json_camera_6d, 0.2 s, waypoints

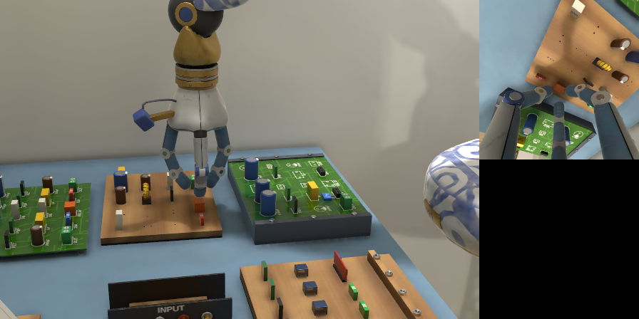R -61 33 963, -1 93 38, -16 -37 91, 25, tips 0 -21 146, 17 10 147, -18 10 147. Base. Camera 455, 1 -93 -38
{"arm": {"position": [-0.061, 0.033, 0.963], "rotation": [-0.987, 0.049, -0.150, -0.158, -0.374, 0.914], "gripper": 0.025, "thumb": [0.000, -0.021, 0.146], "index": [0.017, 0.010, 0.147], "middle": [-0.018, 0.010, 0.147]}, "base": [0.000, 0.000, 0.000]}

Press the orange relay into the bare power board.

{"arm": {"position": [-0.061, 0.043, 0.967], "rotation": [-0.987, 0.049, -0.150, -0.158, -0.374, 0.914], "gripper": 0.025, "thumb": [0.000, -0.020, 0.146], "index": [0.017, 0.010, 0.146], "middle": [-0.017, 0.010, 0.146]}, "base": [0.000, 0.000, 0.000]}
